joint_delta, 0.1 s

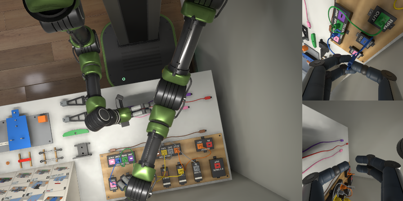R joints -3 -5 122 38 -110 -77, 398 -8 114, -7 97 -25, -7 25 97, 13, tips 0 -16 129, 12 15 130, -12 15 131. L joints -29 53 48 -5 -76 -120, 686 -172 104, -19 -44 -88, 87 33 -36, 0, tips 0 5 126, 12 -11 132, -12 3 127. Torso joints 574. Base. Camera 461 -22 1401, -7 2 -100, 17 98 0

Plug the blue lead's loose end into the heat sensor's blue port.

R500500500500500500501t500500500i500500500m500500500 L510491457502554495500t500485489i500520488m500508494 B500500500
